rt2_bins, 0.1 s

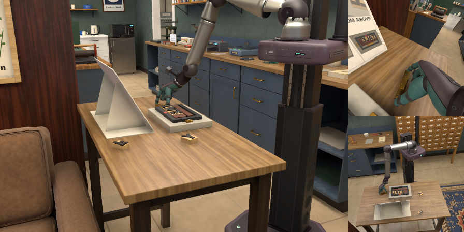R 241 -568 18, 39 -7 -92, -19 -98 0, 59, tips 16 -5 125, 15 94 126, 7 44 69, -10 40 61, -21 40 56. Base. Camera 1379 609 450, -69 -66 -29, -69 72 -1

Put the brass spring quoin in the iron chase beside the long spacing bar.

0 129 130 135 127 129 126 138 128 128 128 128 128 128 128 128 127 128 128 127 128 128 128 128 128 128
